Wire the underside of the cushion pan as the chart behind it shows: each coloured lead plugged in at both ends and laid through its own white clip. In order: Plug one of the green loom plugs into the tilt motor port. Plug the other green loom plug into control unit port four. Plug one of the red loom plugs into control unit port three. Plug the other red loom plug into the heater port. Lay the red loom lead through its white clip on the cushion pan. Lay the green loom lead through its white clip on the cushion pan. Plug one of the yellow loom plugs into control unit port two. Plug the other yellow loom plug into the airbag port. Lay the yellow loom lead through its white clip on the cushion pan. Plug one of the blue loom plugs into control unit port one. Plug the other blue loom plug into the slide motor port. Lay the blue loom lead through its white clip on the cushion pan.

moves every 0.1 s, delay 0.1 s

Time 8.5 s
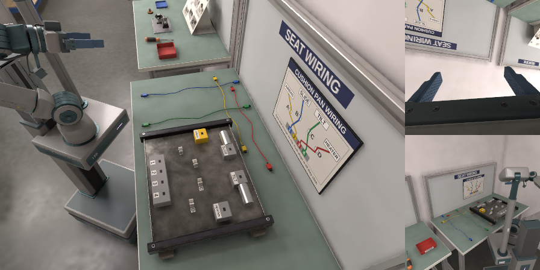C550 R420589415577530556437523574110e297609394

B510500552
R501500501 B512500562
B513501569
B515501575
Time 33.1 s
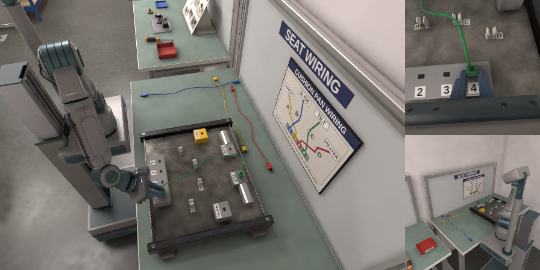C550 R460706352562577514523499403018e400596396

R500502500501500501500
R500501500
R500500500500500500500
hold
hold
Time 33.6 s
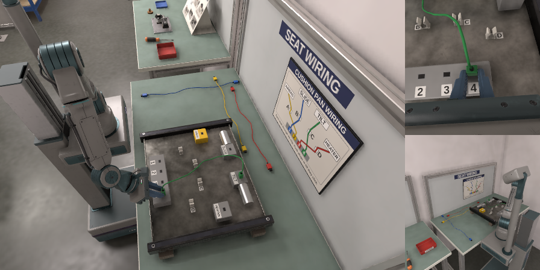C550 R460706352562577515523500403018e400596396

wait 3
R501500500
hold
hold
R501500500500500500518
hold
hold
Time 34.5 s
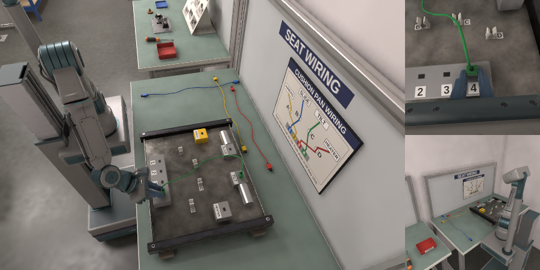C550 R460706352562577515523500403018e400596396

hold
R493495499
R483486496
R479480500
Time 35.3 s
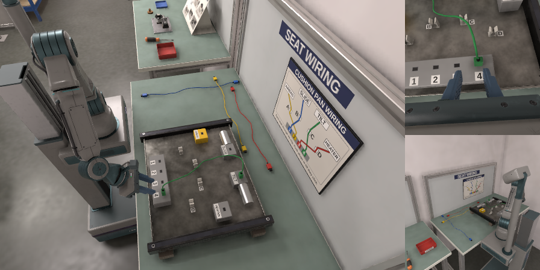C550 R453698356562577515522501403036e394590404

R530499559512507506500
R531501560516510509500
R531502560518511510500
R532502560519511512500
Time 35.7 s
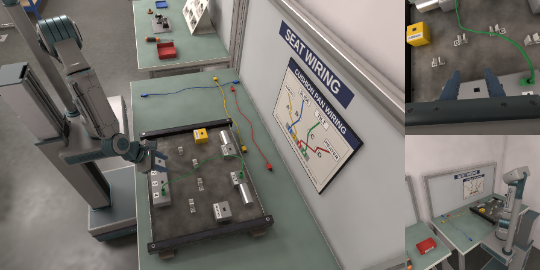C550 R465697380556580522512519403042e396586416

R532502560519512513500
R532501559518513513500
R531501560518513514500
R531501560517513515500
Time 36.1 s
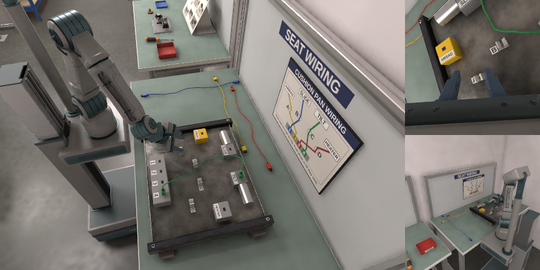C550 R478697406546581535489544411042e402586421

R532501560516512515500
R532500560516512515500
R531500559516513516500
R531501559515513518500
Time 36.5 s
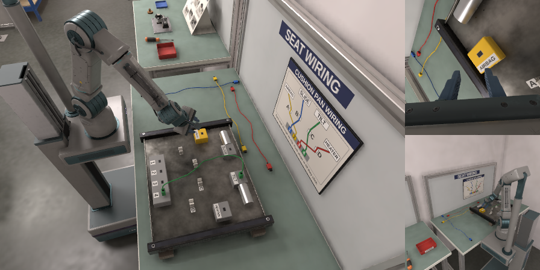C550 R491698431535581547463558428042e412589425

R531502560513512518500
R531505559512512518500
R531506559512512519500
R531508558512512520500
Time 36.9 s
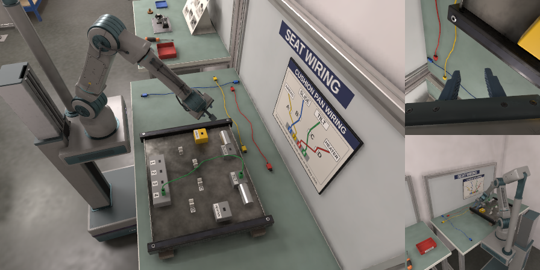C550 R504699457523579557436556448042e425595431

R531510558511512520500
R530511558510512520500
R530511558509511521500
R531511558509511521500
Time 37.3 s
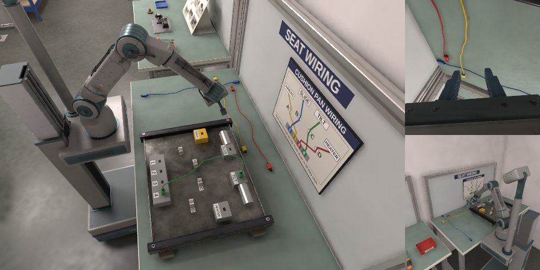C550 R517703482510574566414539469042e441607439

R531511558508510521500
R531512558507509520500
R531513557505508517500
R529513552504506512500
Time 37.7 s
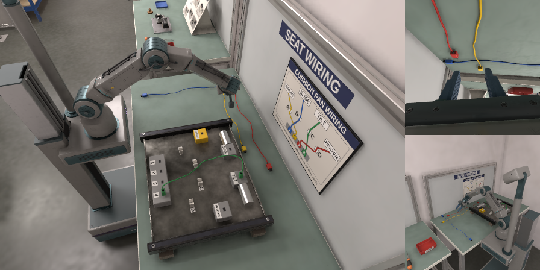C550 R531708510495567574401509486042e459631454

R526512544503504507500
R519513531
R511516517
R506513506
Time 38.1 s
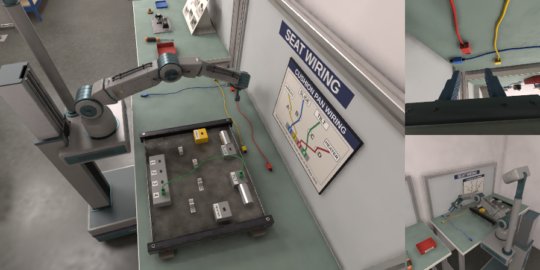C550 R540713526492565576401499490042e464646461

R503506501
R501501499500500500500
R500500499
hold
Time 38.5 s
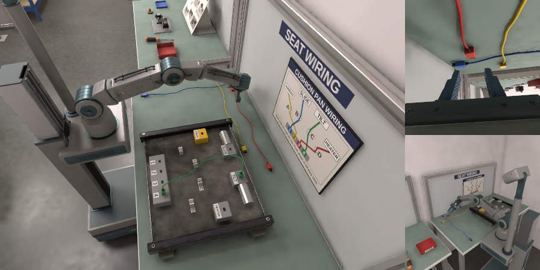C550 R541717528492564576400500490042e465651462

hold
R500508503500501500500
R501517507
R500521508500501500500
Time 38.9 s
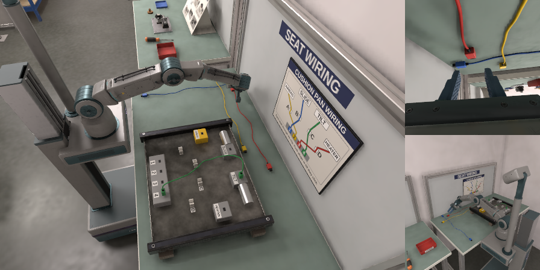C550 R541718528493564576400500491042e465651463

R500519505
R500514501
R501510500
R500507500
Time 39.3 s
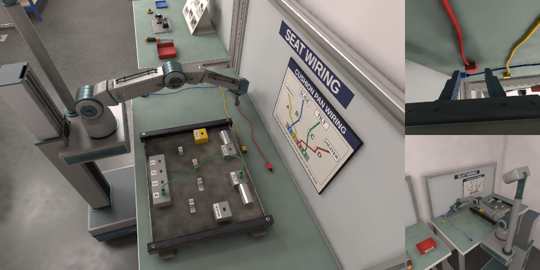C550 R541726530493564576400500491042e466657464

R500505500
hold
R500501500
R500501500500500500460
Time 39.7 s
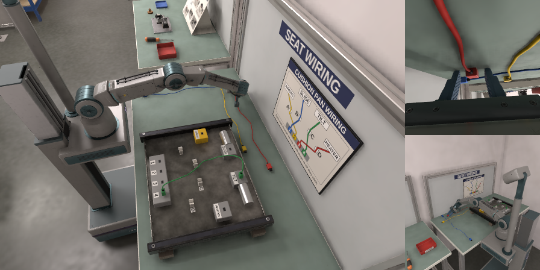C550 R542728531493564576400500491042e467658464

R500501500500500500460
R500501500500500500460
hold
hold
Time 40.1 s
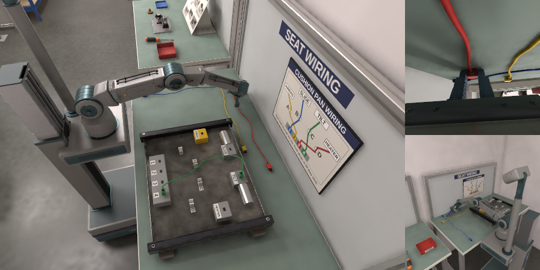C550 R542728531494564576400500492018e467658464

hold
R499488499
R500476496
R503473481
R505481464
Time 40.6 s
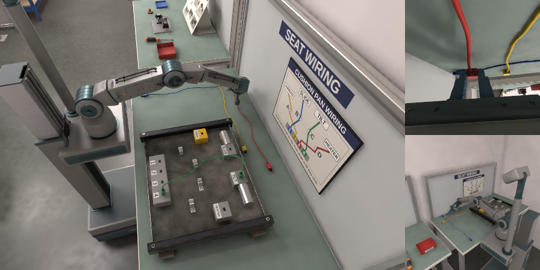C550 R542721529494564576400500491018e466655463

R507489449
R508494441
R508499437
R509501436
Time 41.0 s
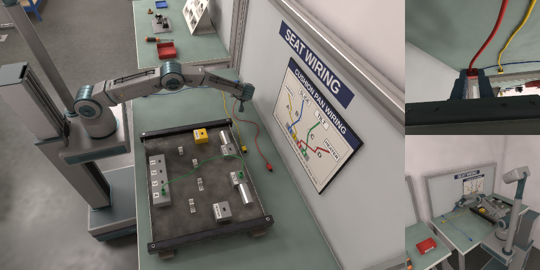C550 R545717507494564576400500492018e467650453

R508502437
R508502437
R506500437
R502498438
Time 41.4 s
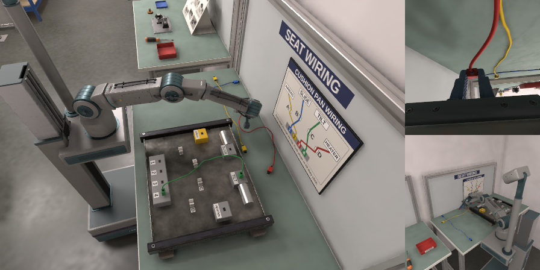C550 R549718480494564576400500492018e468654439

R495493440501498498500
R487489441501494494500
R479484445501489488500
R473480449500486483500
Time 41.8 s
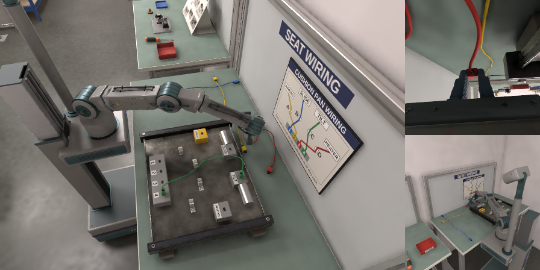C550 R546715454494564577401507486018e467655426

R466476455500484477500
R462473458499484473500e468440480
R459472460497485470500e462438483
R458473462496486468500e456442484
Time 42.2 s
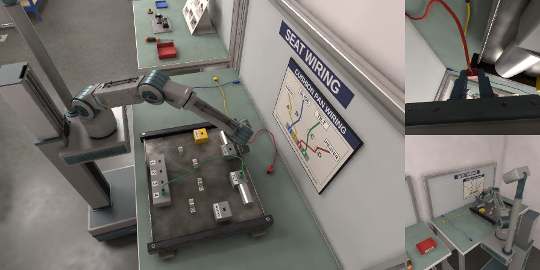C550 R531704435500565576415540465018e457634415

R457476462493487467500
R457478460491488467500
R457483459488490467500
R457489457485491468500
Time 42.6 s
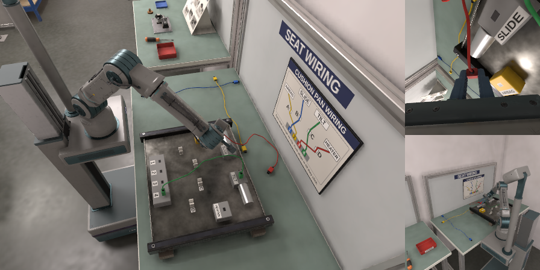C550 R513695418520568570450569447018e437611408

R456495456482492469500
R455498455479493471500
R454500455476493473500
R454500455472493476500
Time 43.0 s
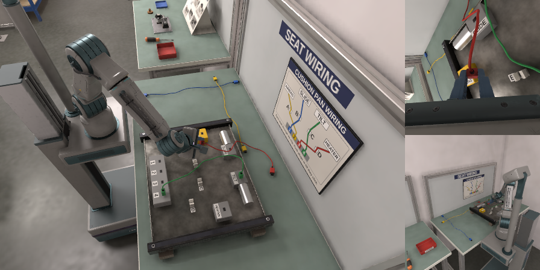C550 R495693399545570555489565425018e415597406

R454501454469492480500
R453501454467491484500
R453502455468490489500
R453503457472490493500
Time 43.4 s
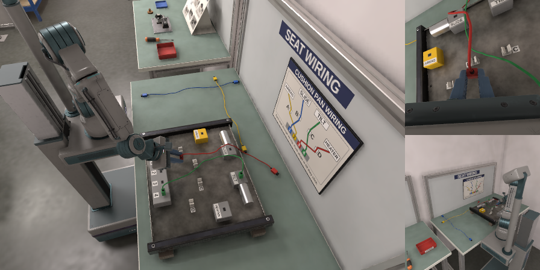C550 R472693378562574525515520403018e396588410

R459505463481493496500
R468508471489496499500
R481513483495498500500
R492516493
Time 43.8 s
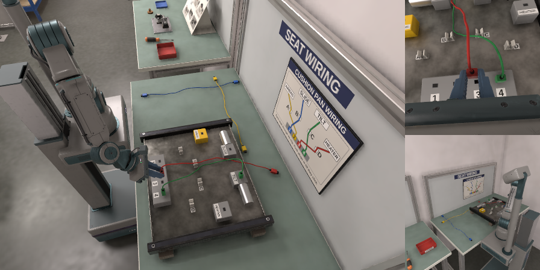C550 R459696365563576515522500402018e391588409

R498511498
hold
hold
hold
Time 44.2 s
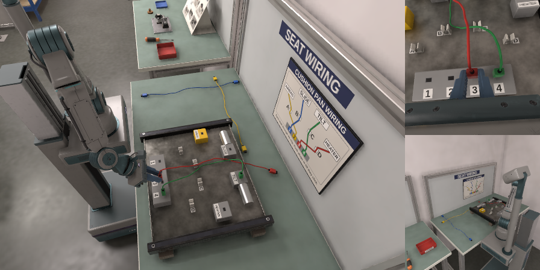C550 R458700364564576515523500403018e392589405

R500500500
hold
R500502500
R500507499501500498500
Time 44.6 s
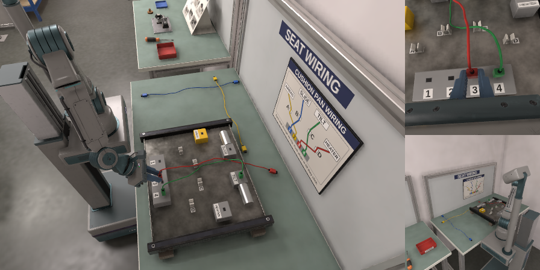C550 R458700364564576515523500403018e392589405

R500510499501499497500
R501509500
R502507501
R502506501
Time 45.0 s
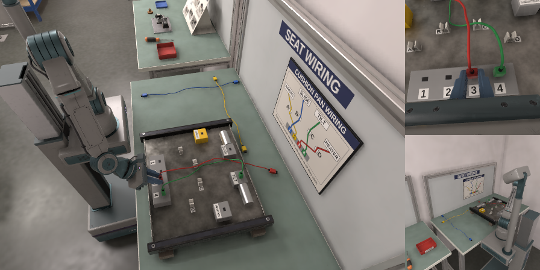C550 R458703364565574516523500403018e392591402

R500507500
R500510500
R501511501500500502500
R501511501
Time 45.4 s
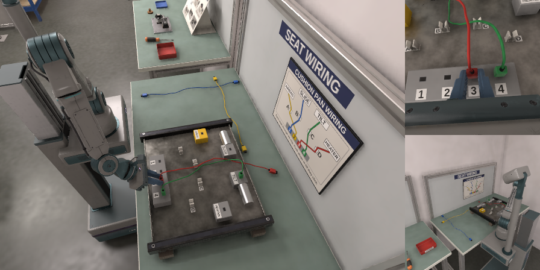C550 R459705364566573516523500403018e393592400

R501509501499500503500
hold
R501507500
R500504500501500501500
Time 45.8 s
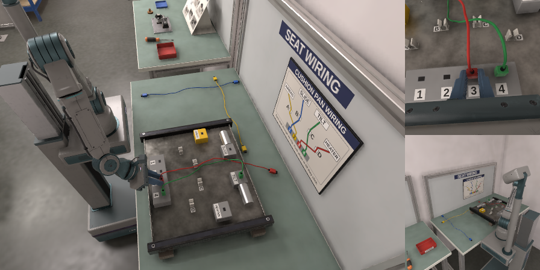C550 R459706364565574515523499403018e393592400

R500502500501500500500
R500500500
hold
hold
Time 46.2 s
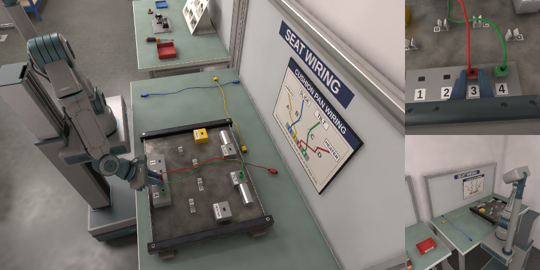C550 R459706364565574516523500403018e393592400

R500500500500500499518
hold
hold
hold
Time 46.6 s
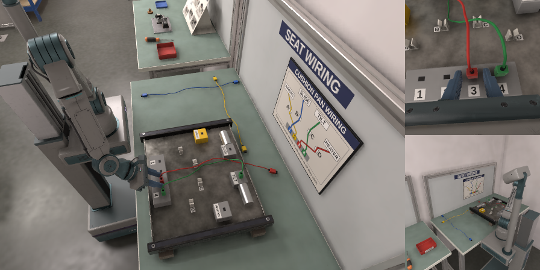C550 R459706364566574516523500403036e393592400

R496496499
R485487497
R479478495
R485471494
R501466493498496501500
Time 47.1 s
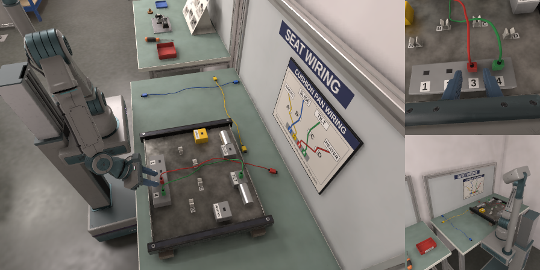C550 R453701363566574515523500403036e390590403

R523463495493487503500
R539464497488478504506
R546470500482470505500
R546476501478467506500
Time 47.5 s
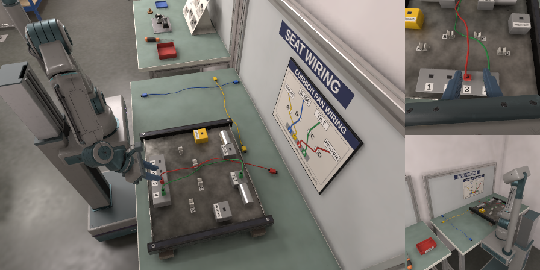C550 R461686361560578519540492409040e391587410

R547481503476466506500
R550485505475466505500
R553489507474467504500
R555493508473468503500
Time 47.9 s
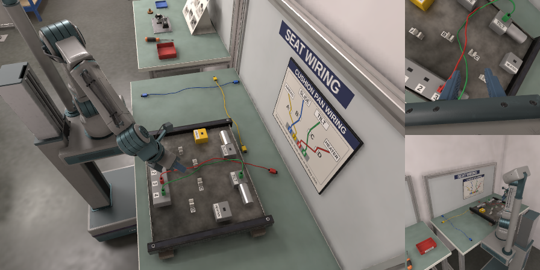C550 R481677362543589516579471446042e400589410

R559496510473469502500
R562499511472469501500
R563502513472470500500
R563506514473472499500
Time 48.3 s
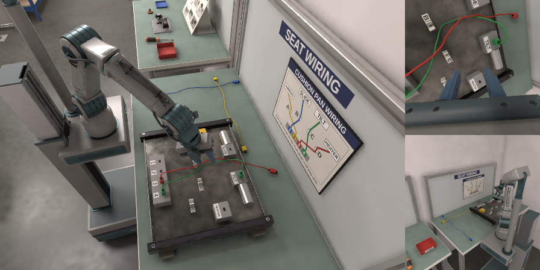C550 R505675366536593498593464501042e413593411

R562511515475473497500
R561517517476474496500
R558524518476475495500
R555530520477476495500
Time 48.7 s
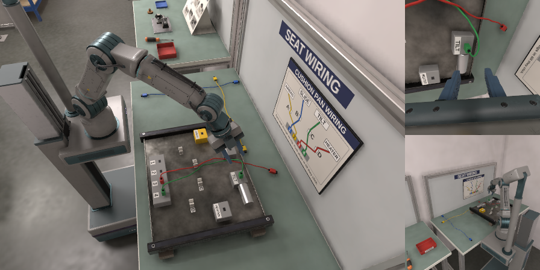C550 R535680374545586478579473555042e432603415

R552535521479476494500
R548539520480478493500
R545542520481480492500
R543543521483483493500
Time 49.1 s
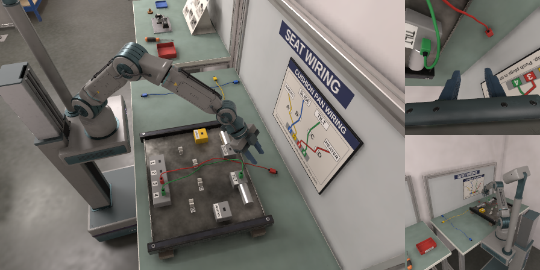C550 R554693382559576471556487582042e443612419

R538542519488488494500
R530538514493493496500
R517531508
R507522502499500499500
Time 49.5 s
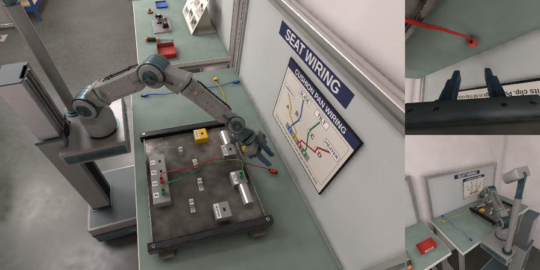C550 R571710390570565471539500592042e457628429

R502511500
hold
hold
hold
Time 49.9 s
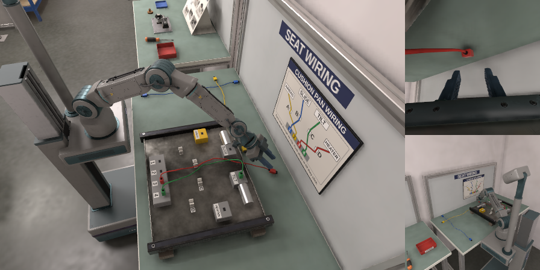C550 R573716391571564470539500592042e460633431

hold
R502506498502499505500
R504511496504497511500
R505511492505496514500
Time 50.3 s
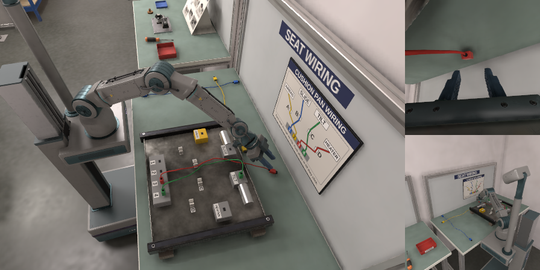C550 R574718390566570473537501593042e460636423

R505510494506496514500
R504512497506496513500
R502514497505497512500
R501513498503498507500
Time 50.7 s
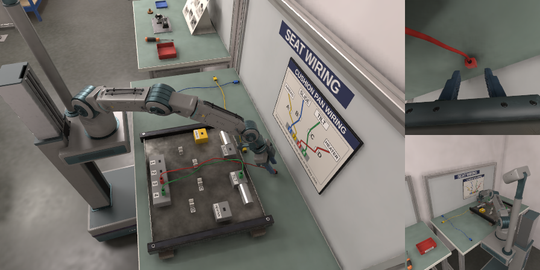C550 R575722388554582481532500595042e461646412

R500510500
R500507501
R500505500500500500500
hold
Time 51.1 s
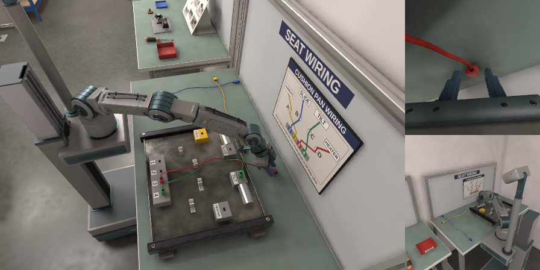C550 R576726388550585483531500595042e462653411

R500501501
R500500501500500500460
R500500500500500500460
R500500500500500500476
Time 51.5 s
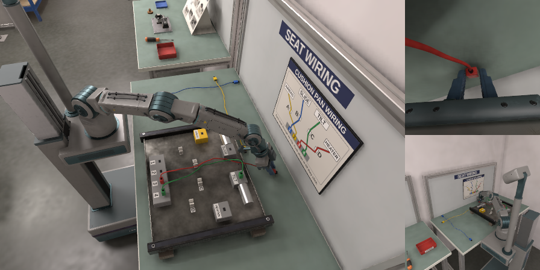C550 R576727388550585483531500595018e463653411

hold
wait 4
R499484500
R497466499
R490449497501503499500
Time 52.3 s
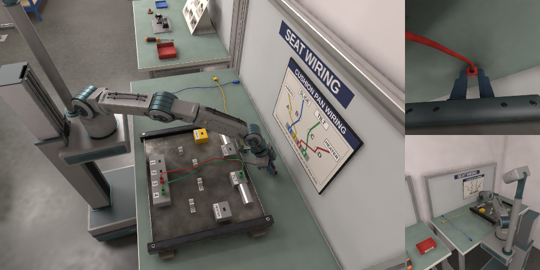C550 R576725388550585483531500595018e462652411

R483442496502506498500
R479437494502510496500
R477437493504514493500
R476438493506518490500
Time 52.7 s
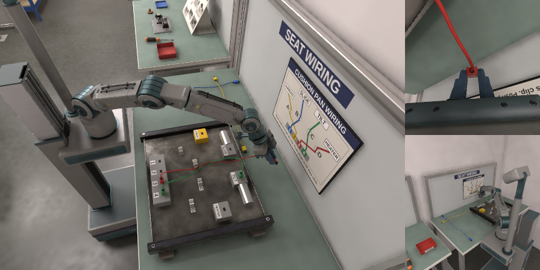C550 R569701386552583481539497592018e454633411

R475438492508521488500
R476437493510521486500
R476438493512520485500
R476438491514519484500
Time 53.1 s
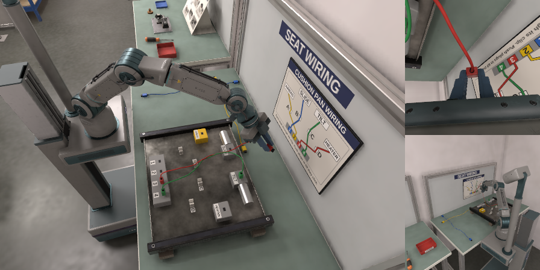C550 R558672383561575474563474573018e436607416

R476438490516518484500
R477439487518517484500
R477441481519516485500
R477445473520514486500
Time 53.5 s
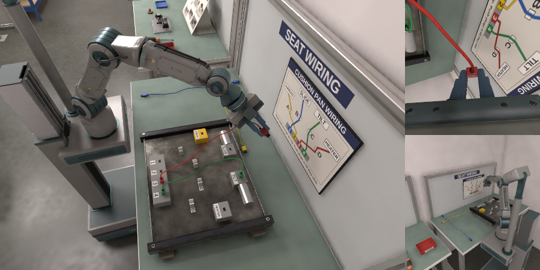C550 R548646378571566473569444545018e421595417

R477449467522513487500e475491489
R478456459524513488500
R478462453525512489500
R476473447526512491500
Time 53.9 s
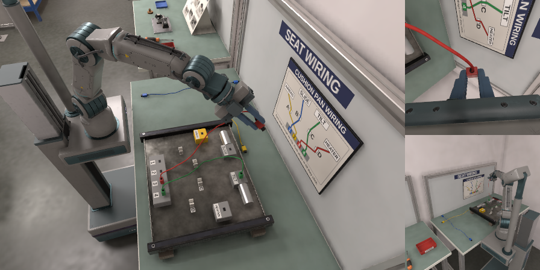C550 R539627366577560479564424514018e413593413

R473483445527512493500
R474495450525511495500
R476505455523509496500
R480520464523509498500
